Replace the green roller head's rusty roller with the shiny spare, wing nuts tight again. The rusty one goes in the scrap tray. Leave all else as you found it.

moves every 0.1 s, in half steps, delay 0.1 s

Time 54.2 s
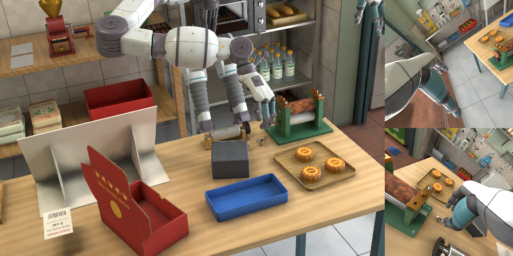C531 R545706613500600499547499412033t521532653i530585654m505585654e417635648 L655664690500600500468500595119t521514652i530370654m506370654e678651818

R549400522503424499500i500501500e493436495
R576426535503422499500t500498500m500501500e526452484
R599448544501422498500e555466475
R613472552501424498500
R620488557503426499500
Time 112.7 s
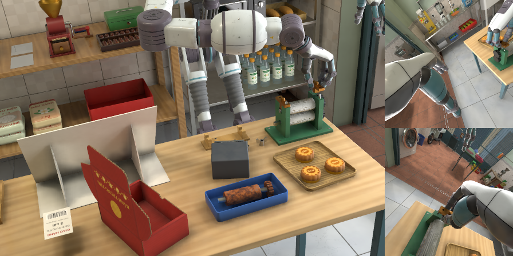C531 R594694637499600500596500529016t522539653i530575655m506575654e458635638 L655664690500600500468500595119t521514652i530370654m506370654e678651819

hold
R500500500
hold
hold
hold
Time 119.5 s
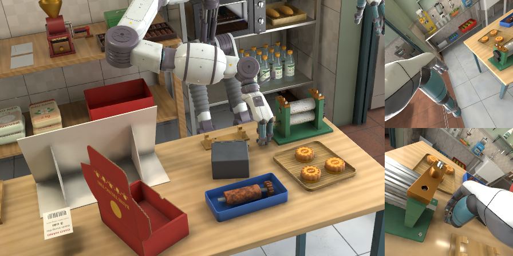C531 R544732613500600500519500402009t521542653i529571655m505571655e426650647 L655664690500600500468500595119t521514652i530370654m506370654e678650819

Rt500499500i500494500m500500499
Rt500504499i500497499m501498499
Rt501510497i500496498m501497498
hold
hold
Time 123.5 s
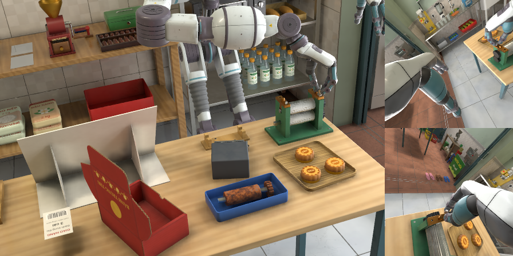C531 R597695631501600495591497459004t522544653i530567654m506569655e458630637 L655664690500600500468500595119t521514652i530370654m506370654e678650819

R500500500t501512496i499494498
Rt501512496
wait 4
R500502500500538500500t501511497i500495498e516530502
R502504501500576500500t500509498i500496499m501495498
R503506499500598500500m501494497
R503504499499600502500t501510497i500495498m501493497e587520505
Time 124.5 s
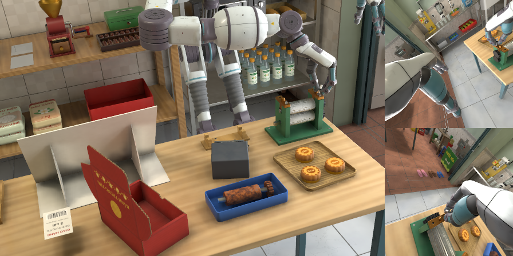C531 R597695631500600496574497433004t521544653i530568655m506570655e464636638 L655664690500600500468500595119t521514652i530370654m506370654e678650819

R501504496499602502500t501511497i500494498
R501506498499598504500t501509497i500495498m500494497e603516511
R500504500499566504500t500504499i500498499m500498499
R499504502497530503500t499500500i499500500m500501500
R497504501t500499500i500501500
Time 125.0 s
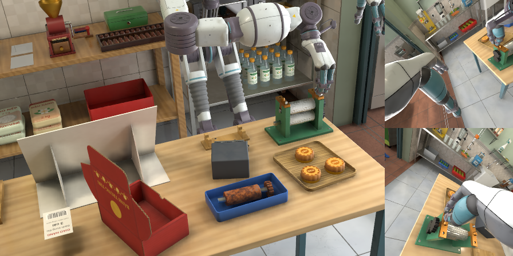C531 R598695630497600497511498401005t521544653i530568654m506571655e482639640 L655664690500600500468500595119t521514652i530370654m506370654e678650818

R497504501499500502500t500499500m500501500
Rt500499500i500502500
Rt500497500i500503500m500502500
Rt500493500i499509500m500506500
Rt500490500i500513500m500510499
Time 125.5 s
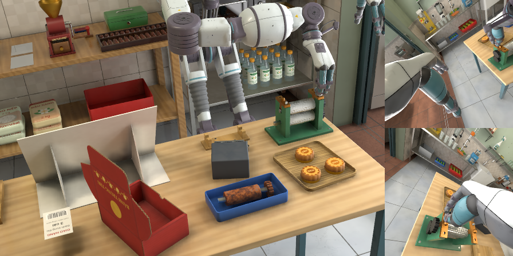C531 R598695630496600497510497401010t521542653i530571655m506574655e482640640 L655664690500600500468500595119t521514652i530370654m506370654e678650819

Rt500486500i500513500m500510499
Rt500483500i500509500m500508499
Rt499482500i500504500m500504500
Rt499487500i500501500
Rt500500501
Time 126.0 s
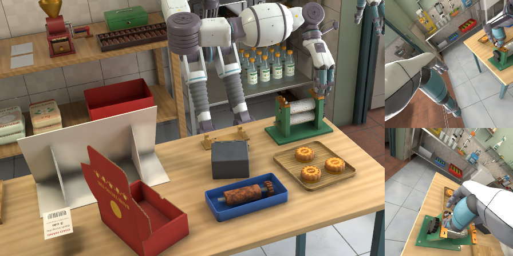C531 R597695630496600497510497401042t521524653i530586655m506586654e482640640 L655664690500600500468500595119t521514652i530370654m506370654e678650819

Rt500507501
Rt500508501
hold
hold
Rt500501500
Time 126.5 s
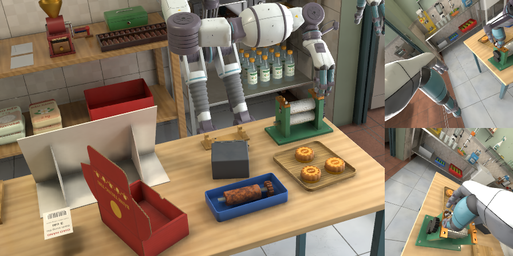C531 R597695630496600497510497401036t521530654i530586655m506586655e482639640 L655664690500600500468500595119t521514652i530370654m506370654e678650819

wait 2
R517494483504500495500t500499500i500501500m500501500
R532490463506500491500
R527492444
R507498438e494492498
R477500445t501502499e470490494
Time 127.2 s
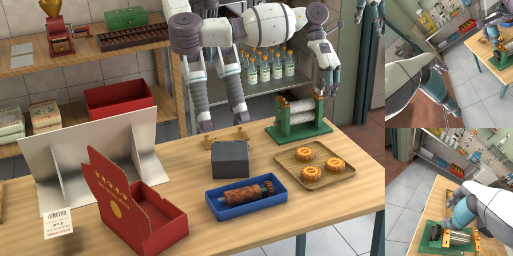C531 R602694623499600500510500401040t521526654i530587655m506587655e484639640 L655664690500600500468500595119t521514652i530370654m506370654e678650819

R450500463t501505499e449494493
R438502494501500498500t499505499e438502493
R443502524t496504499e446504495
R469502550t495501499e475506498
R501500561t496498500e506506502
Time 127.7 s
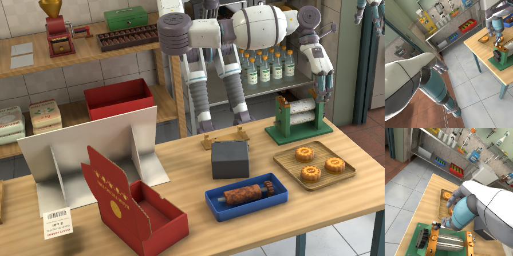C531 R591694620501600500510500400033t522533652i530587655m506587655e472639638 L655664690500600500468500595119t521514652i530370654m506370654e678651818

R536502549t498496501e542506504
R559500526t500495501e560502507
R559502491e560498507
R545500462t503497501e541494506
R514500443e509494499
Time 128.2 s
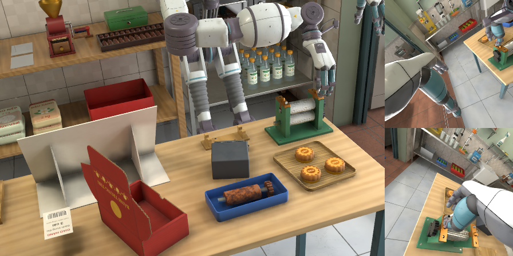C531 R601694626500600500510500401039t517527653i530587655m506587655e483639640 L655664690500600500468500595119t521514652i530370654m506370654e678650819

R484500444t504502500e480496496
R454500460t503505499e451498493
R439500486t499506499e440500493
R444502523t496505499e448504496
R461502549t494503500e468506498
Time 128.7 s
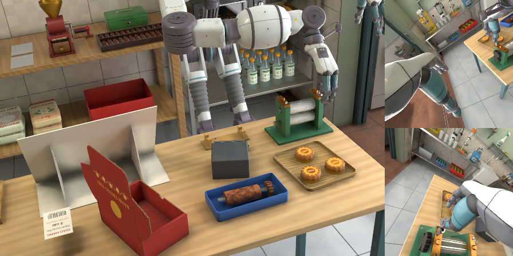C531 R594694617500600500510500400037t526530653i530587655m506587655e474639639 L655664690500600500468500595119t521514652i530370654m506370654e678651819

R498500559t495499500e504506501
R529504552e535506503
R556500527t499496500e558502506
R562502497t501496501e560498507
R546500465t502496501e541496506
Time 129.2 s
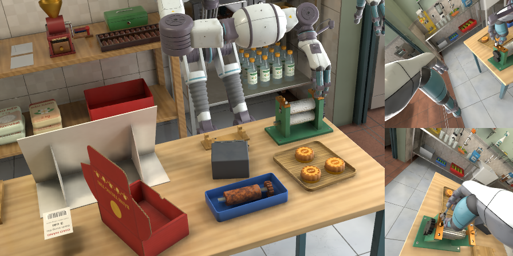C531 R598694627500600500510500401036t518531653i530587655m506587655e481640639 L655664690500600500468500595119t521514652i530370654m506370654e678650819

R520500445t504499501e516494502
R486500445t504502500e482494497
R457500457t503504499
R441500485t501506499
R440502515t496505499
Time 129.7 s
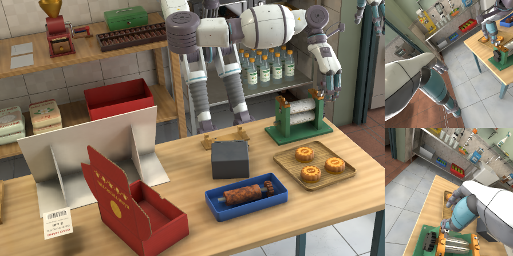C531 R598694617500600500510500401040t527527654i530587655m506587655e477639639 L655664690500600500468500595119t521514652i530370654m506370654e678651819

R461502545t494503499
R489502560t493500500e496502499
R525502555t496498500
R551502533t498496501
R560500500t500496501
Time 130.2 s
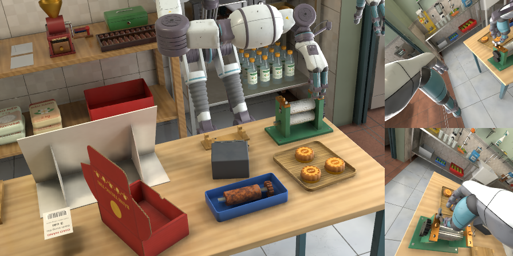C531 R594694627501600500510500401034t518533652i530587655m506587655e478640639 L654664690500600500468500595119t521514652i530370654m506370654e678650818

R551500469t502496501
R523500447t504498501e519490501
R493500443t505501500e488488497
R460500456t504504500e457492494
R441502481t501506499
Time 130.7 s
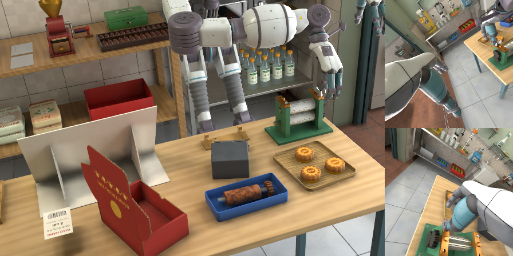C531 R601694619500600500510500401042t523524654i530587655m506587655e481639639 L655664690500600500468500595119t521514652i530370654m506370654e678650819

R440502515t498506499
R455500542t495503499
R488500558t495500500
R521502556t496497500e529502503
R549502533t498496500e552496504
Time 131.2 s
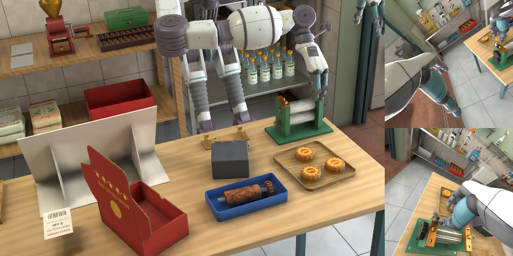C531 R592694625501600500510500400033t521533653i530587655m506587655e474640639 L654664690500600500468500595119t521514652i530370654m506370654e678650818

R560502507t500495500e558496506
R548502483t502496501e545498505
R528500473t504498501e525496503
R511500478
Rt507506500
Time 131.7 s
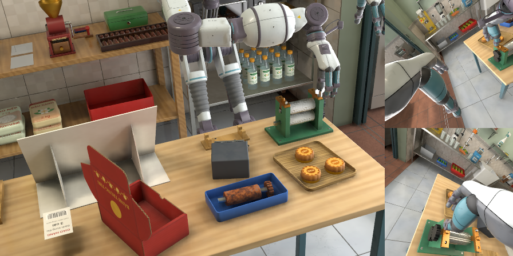C531 R602694624500600500510500401045t516521653i530587655m506587655e483639640 L655664690500600500468500595119t521514652i530370654m506370654e678650819

R502502494t508510500
Rt508512499
Rt509513499
Rt509515499
Rt510516498
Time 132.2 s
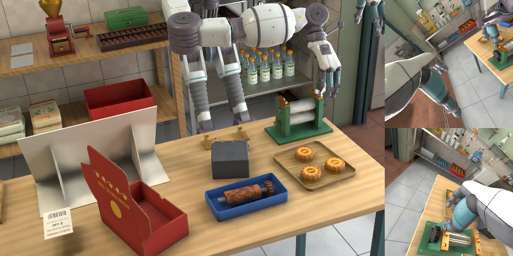C531 R602694624500600500511500401045t518521654i530587655m506587655e483639640 L655664690500600500468500595119t521514652i530370654m506370654e678650819

R498500499t510517498
R488496513t510518498
R482488523t509517497
R484478519t506515497
R484470507500500500500t502509498
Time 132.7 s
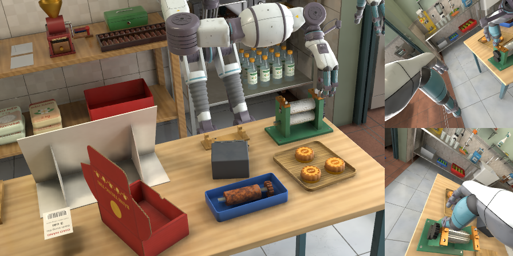C531 R599693627500600500511500401032t527535652i530587655m506587655e481639639 L655664690500600500468500595119t521514652i530370654m506370654e678650819

R476462495500496500500t499504499
R458462487500486500500t496495501i500499500m500499500e444472488
R425470477500472500500t494490502e397472489
R394484468502460501500t495491502i500499500e355480496
R376490461502454501500e331486508
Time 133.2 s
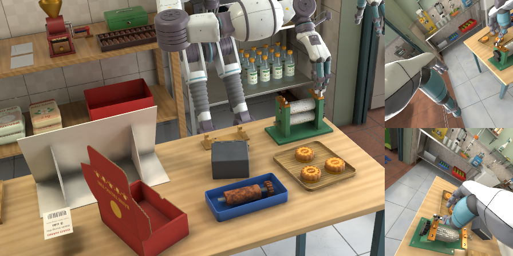C531 R588685625500600499523499403032t524534653i530586655m506586655e462634638 L655665690499600500468500595119t521514652i530370654m506370654e678651819

R371496461502452501500i500499500m500499500e324488520
R371498461501450498500e328490532
R373502462501448498500t499500500i500499500m500499500e331490544
R374510460503448499500e343490553
R376518461502446501500t500501500e360492558
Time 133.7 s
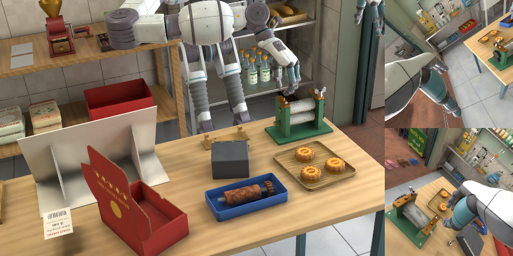C531 R557685615500600499562499421034t522531653i530585655m506585654e421631646 L655664690499600499468500595119t521514652i530370654m506370654e677651819

R379534462502442501500t500501500i500499500m500499500e377498559
R392552468503440499500e401504553
R416578473503440499500
R445600480501444498500
R474610490501452498500
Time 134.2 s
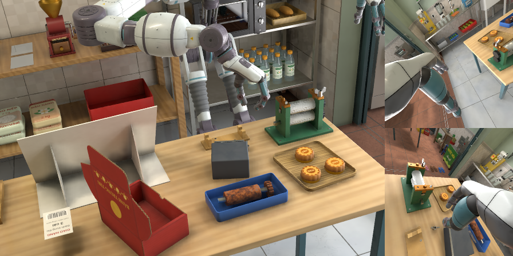C531 R531697608500600499592500461032t521532653i530584655m506584654e401634657 L654664690500600500468500595119t521514652i530370654m506370654e678651819

R491602496502462501500
R498588499502470501500e522536494
R500574500500478500500e519528495
R500556500500488500500
R499544502500494500500
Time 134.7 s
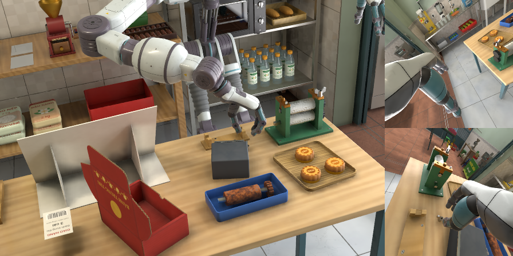C531 R530719606500600500599500489032t521532653i530584655m506584654e404643656 L655664690500600500468500595119t521514652i530370654m506370654e678650819

R499524502
hold
R500500500
hold
hold
R501516498500504500500t500502500i500498500m500498500
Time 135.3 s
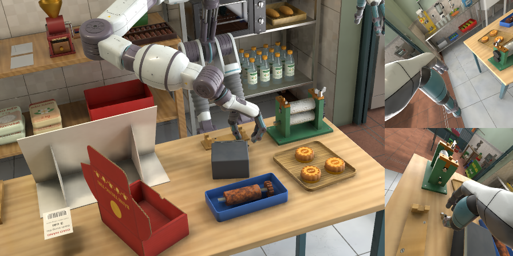C531 R529724607500600500600500490032t521532653i530584655m506584654e405644656 L655664690500600500468500595119t521514652i530370654m506370654e678650819

R503530497499506502500t500503500m500499500
R503538499t500506499i500496499m500498499
R501532498500502500500t500502500i500498500m500497500
R498526499t500504500i500496500m500496500
R500516500m500496501
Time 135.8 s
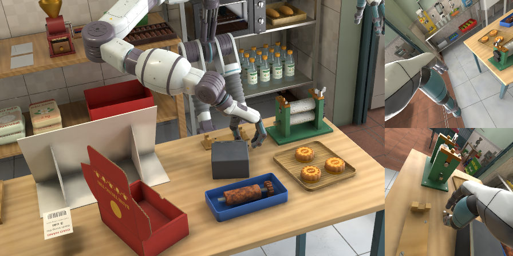C531 R530731606500600500599500487024t522536653i530580654m506581654e406648656 L655664690500600500468500595119t521514652i530370654m506370654e678650819

R500506500t500504500i500496500m500495500
Rt500504500i500496500m500495500
Ri500496500m500495500
Rt500504500i500496500m500495500
Rt500504500i500496500m500495500
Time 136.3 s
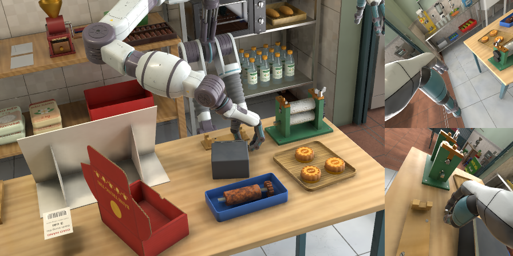C531 R530732606500600500599500487012t522542653i530574654m506574655e406648657 L655664690500600500468500595119t521514652i530370654m506370654e678650819

Ri500495500m500495500
Rt499499500i500495500m500499500
Rt499501500i500499500m500498499
Rt500506498i500498499m500498498
Rt501511497i500497498m500496498
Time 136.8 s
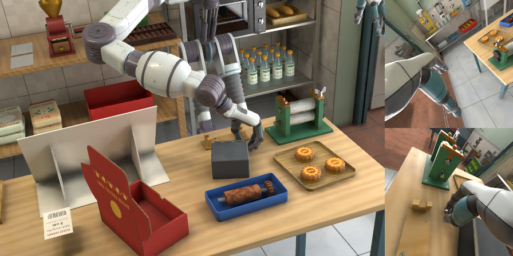C531 R530732606500600500599500487007t522542654i530570655m506570655e406648657 L655664690500600500468500595119t521514652i530370654m506370654e678650819

Rt501508498i500498499m500497499
R500488500t500508498i500496499m501496499
R500464500e494478498
R500432500500504500500e488464497
R503402499500508500500e484454498
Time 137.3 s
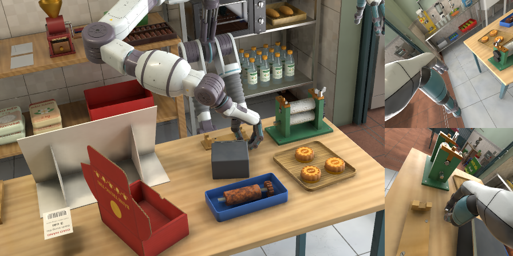C531 R530728606500600500599500487005t522544653i530570655m506571655e405645656 L655664690500600500468500595119t521514652i530370654m506370654e678650819

R504382501500512500500e481450499
R506368502500512500500t500509497i500496498e484444498
R520372508500514500500t501510497i500495498m500495498e497446492
R548384519502518501500t501511497i500494498
R581412530502518501500
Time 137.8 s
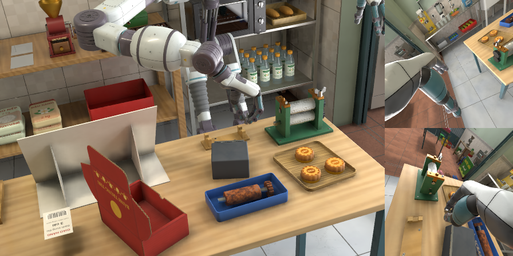C531 R532698607500600499597500476005t522545653i530569654m506570655e403632655 L655664690500600500468500595119t521514652i530370654m506370654e678650819

R603446539500516500500
R608478543500514500500e577492460
R602494541500512500500e578496462
R587502535500510500500e573502469
R572508531498508499500e564506476
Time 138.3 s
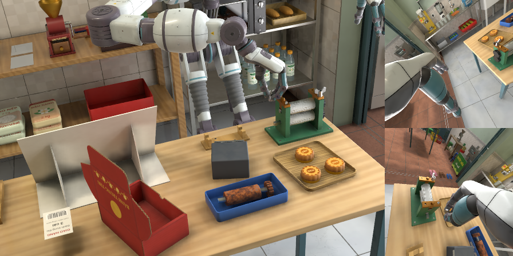C531 R556688617500600500593500464005t522545653i530569654m506571655e421630646 L655664690500600500468500595119t521514652i530370654m506370654e678650819

R552510521498506499500e545508484
R533516513
R515518506500502500500t500507498i499497499
R506510502
R500504500
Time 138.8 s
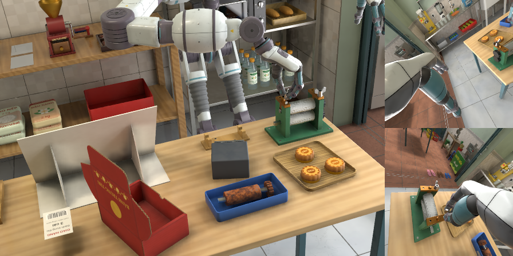C531 R566692621499600500592501460005t522545653i530569654m506570655e428632643 L655664690500600500468500595119t521514652i530370654m506370654e678650818

Rm500496498
hold
hold
R499502502499498497500
R497508503495496496500
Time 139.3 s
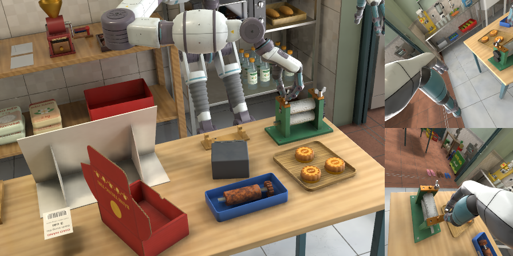C531 R566692621499600500592500460005t522545653i529570654m505570655e428632643 L655664690500600500468500595119t521514652i530370654m506370654e678651819

R495510502493496495500
R495510502495498496500
R499510502
R502512501
R502510501
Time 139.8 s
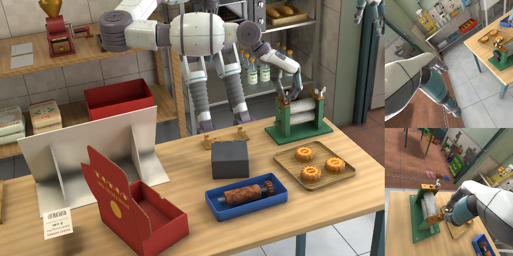C531 R566694621503600496592496462005t522545653i529570654m505570655e426635644 L655664690500600500468500595119t521514652i530370654m506370654e678651819

R500504500
R500500500t501509497i500496498m501496498
Ri500495498
hold
Rm500495498
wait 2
R501502503500530500500t500507498i500497499m500496498e508524501
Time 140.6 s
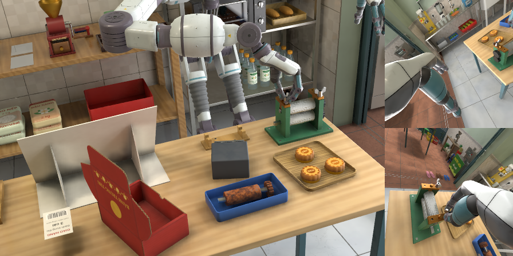C531 R566695621503600496592496462005t522545653i530569654m506570655e426635644 L655664690500600500468500595119t521514652i530370654m506370654e678651819

R502504501501562503500
R502504501499586502500t500508498i500496499
R504504500499594502500t501509498m501494498
R504504500498600499500t501509497i500494498e581528485
R503504499499602502500
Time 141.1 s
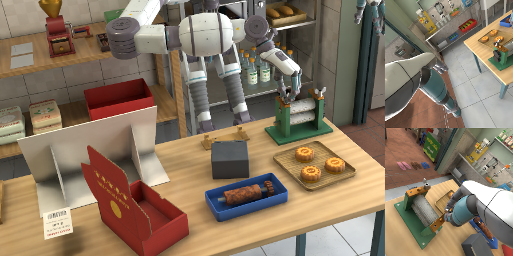C531 R566695621500600497555497417005t522545653i530569654m506571655e437643643 L655664690500600500468500595119t521514652i530370654m506370654e678650819

R503504499499578504500t500504499i500497499m500497499
R502504501499540504500t499500500i500501500m499500500
R499502502t500499500
Ri500502500m500501500
Rt500499500
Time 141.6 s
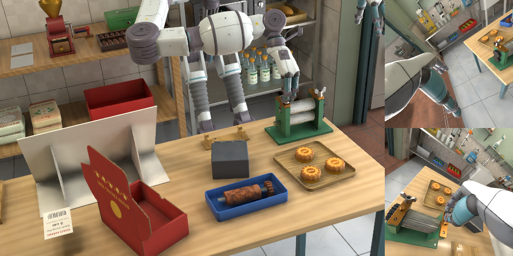C531 R567695621498600496514497401007t521544653i530571654m505573656e448646641 L655664690500600500468500595119t521514652i530370654m506370654e678650819

Rt500498500i500502500m500501499
Rt500495500i500506500m500505499
Rt500491500i499511500m500509499
Rt500488500i500512500m501511499
Rt500485501
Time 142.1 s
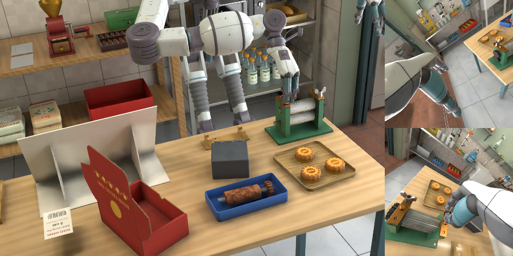C531 R566695621498600496514497401019t522541652i530579654m505580654e448646641 L655664690500600500468500595119t521514652i530370654m506370654e678650819

Rt500486501m500504500
Rt500490501
Rt500499500
Rt500504500
Rt500505500
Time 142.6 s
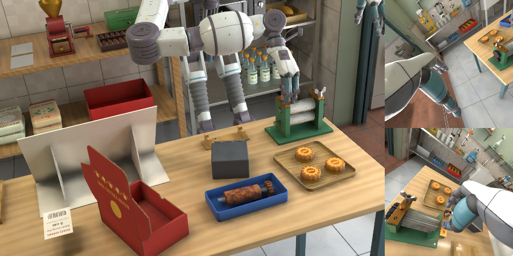C531 R566695621498600496514497401039t522526653i530585654m506586654e448646641 L655664690500600500468500595119t521514652i530370654m506370654e678650819

hold
hold
R518496481503500497500t500499500i500502500m500501500
R535492462508502497500t500499500e526492493
R531492444506500496500e525488493
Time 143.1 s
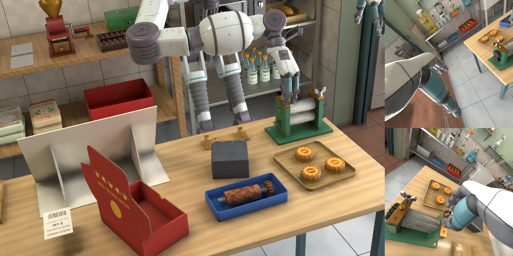C531 R569695619499600498514498401037t522529653i530586654m506587654e450646641 L655664690500600500468500595119t521514652i530370654m506370654e678650819

R512498438503500499500e506490496
R479500446e476494501
R452498464t500504499e454494507
R439500495t498505499e440498510
R443500524t496504499e444500512
